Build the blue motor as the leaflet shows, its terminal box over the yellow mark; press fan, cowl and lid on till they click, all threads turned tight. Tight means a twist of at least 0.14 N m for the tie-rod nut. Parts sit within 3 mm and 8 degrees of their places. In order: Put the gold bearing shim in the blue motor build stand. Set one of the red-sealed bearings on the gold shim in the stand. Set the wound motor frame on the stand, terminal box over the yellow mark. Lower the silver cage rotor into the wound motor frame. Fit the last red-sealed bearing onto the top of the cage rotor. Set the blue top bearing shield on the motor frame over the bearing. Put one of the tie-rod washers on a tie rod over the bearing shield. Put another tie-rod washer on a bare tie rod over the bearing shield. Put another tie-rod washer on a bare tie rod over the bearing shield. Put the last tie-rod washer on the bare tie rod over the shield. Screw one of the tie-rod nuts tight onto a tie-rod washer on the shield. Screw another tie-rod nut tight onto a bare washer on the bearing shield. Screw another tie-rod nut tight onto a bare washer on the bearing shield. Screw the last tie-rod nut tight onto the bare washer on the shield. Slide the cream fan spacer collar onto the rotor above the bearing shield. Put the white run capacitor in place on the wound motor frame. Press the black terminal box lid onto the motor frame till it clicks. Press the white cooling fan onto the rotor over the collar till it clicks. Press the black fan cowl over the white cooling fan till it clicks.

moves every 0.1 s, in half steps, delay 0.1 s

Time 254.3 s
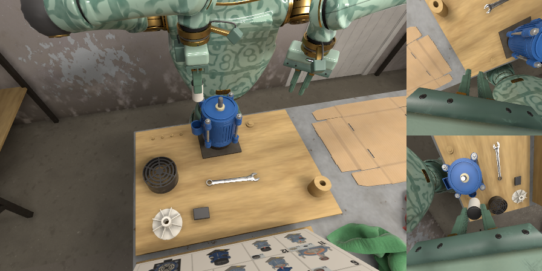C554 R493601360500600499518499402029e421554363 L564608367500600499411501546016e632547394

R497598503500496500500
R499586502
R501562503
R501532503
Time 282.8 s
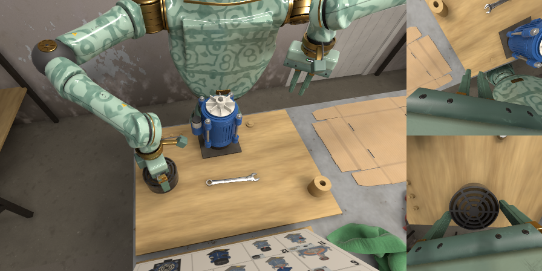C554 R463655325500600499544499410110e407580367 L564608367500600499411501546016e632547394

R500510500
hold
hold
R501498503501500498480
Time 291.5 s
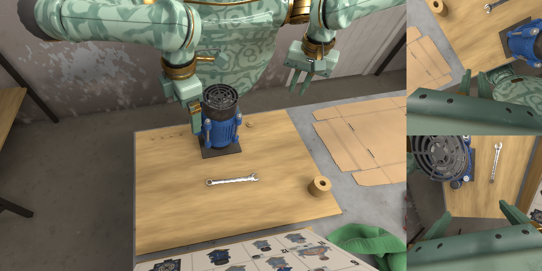C554 R483604336501600500544499410110e417554366 L564608367500600499411501546016e632547394

R434526435499500502500
R452520454
R476512475
R492504492
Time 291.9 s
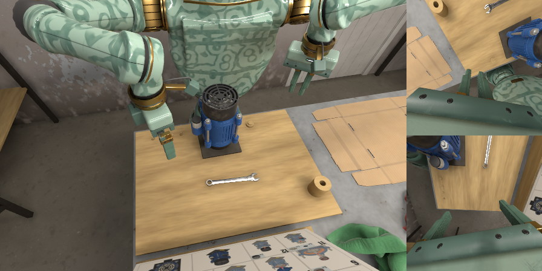C554 R472608326501600500544499410110e413557367 L564608367500600499411501546016e632547394

hold
hold
hold
hold
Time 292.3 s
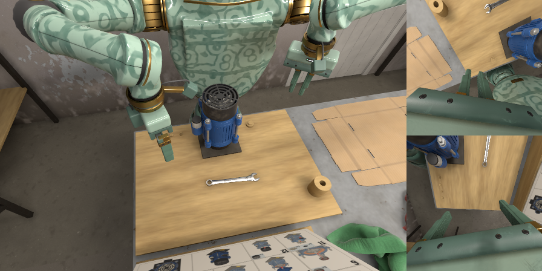C554 R472608326500600499544499410110e413557367 L564608367500600499411501546016e632547394

hold
hold
hold
hold
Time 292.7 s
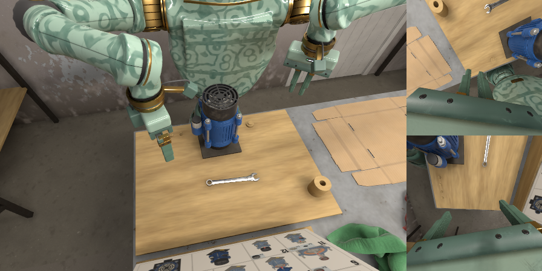C554 R472608326500600499544499410110e413557367 L564608367500600499411501546016e632547394

hold
hold
hold
hold
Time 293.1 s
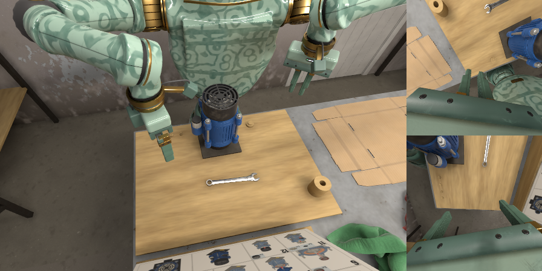C554 R472608326500600499544499410110e413557367 L564608367500600499411501546016e632547394

done
